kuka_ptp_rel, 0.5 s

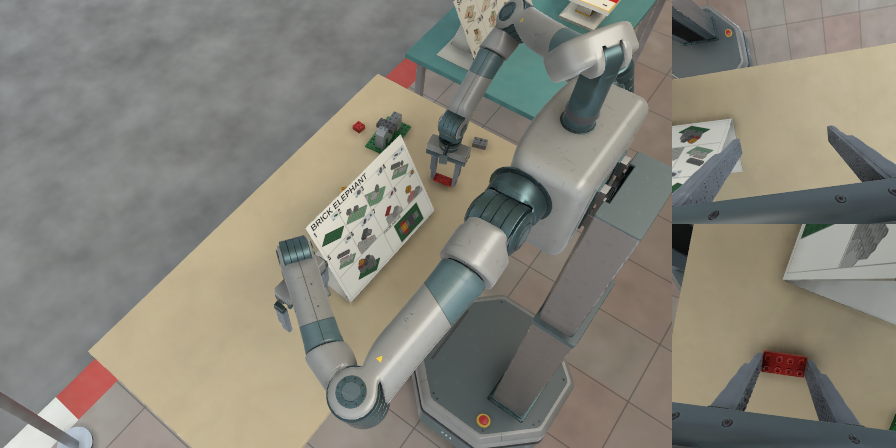R joints 70 37 -125 111 -128 56 -9, 422 -208 27, 0 -1 -100, 98 18 0, 63. L joints -5 77 -4 124 74 -90 34, 395 495 260, 0 0 -100, 1 100 0, 128. Torso joints 916. Base. Camera -126 924 1658, 37 -40 -84, -78 -63 -4

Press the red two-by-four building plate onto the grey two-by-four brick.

R: PTP_REL {A1 8.47, A2 1.09, A3 1.81, A4 -9.85, A5 17.33, A6 -2.04, A7 -17.03}
R: GRIP(52.9)
L: PTP_REL {A1 0.06, A2 -0.04, A3 -0.07, A4 -0.03, A5 -0.04, A6 -0.02, A7 -0.02}
